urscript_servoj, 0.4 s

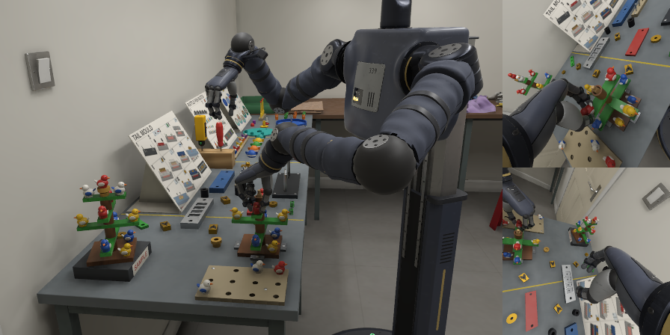R joints 22 58 7 131 76 -96 12, 420 -301 1131, 0 0 -100, 88 47 0, 38, tips 15 20 124, 24 73 125, 6 73 126, -10 41 66, -21 39 60. L joints 67 34 -91 120 46 -56 37, 417 -7 943, 0 0 -100, -56 83 0, 15, tips 15 -31 125, 24 -62 126, 6 -61 125, -10 -43 56, -22 -42 51. Torso joints 771. Base. Camera 717 947 1374, -28 -91 -31, -95 30 -3
servoj([0.3893, 1.0132, 0.1163, 2.2818, 1.3212, -1.6841, 0.2008]) # right
rq_move(155) # right
set_thumb([0.015, 0.020, 0.124]) # right
set_index([0.024, 0.073, 0.125]) # right
set_middle([0.006, 0.073, 0.126]) # right
set_ring([-0.010, 0.041, 0.066]) # right
set_little([-0.021, 0.039, 0.060]) # right
servoj([1.1763, 0.6017, -1.5929, 2.0889, 0.7962, -0.9774, 0.6515]) # left
rq_move(214) # left
set_thumb([0.015, -0.031, 0.125]) # left
set_index([0.024, -0.062, 0.126]) # left
set_middle([0.006, -0.061, 0.125]) # left
set_ring([-0.010, -0.043, 0.056]) # left
set_little([-0.022, -0.042, 0.051]) # left
set_torso([0.771])
set_base([0.000, 0.000, 0.0000])

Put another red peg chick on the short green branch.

rq_move(154) # right
set_middle([0.006, 0.074, 0.126]) # right
servoj([1.1719, 0.6010, -1.5945, 2.0850, 0.7919, -0.9734, 0.6504]) # left
rq_move(254) # left
set_thumb([0.015, -0.043, 0.121]) # left
set_index([0.023, -0.055, 0.124]) # left
set_middle([0.006, -0.057, 0.124]) # left
set_base([0.000, 0.000, 0.0001])
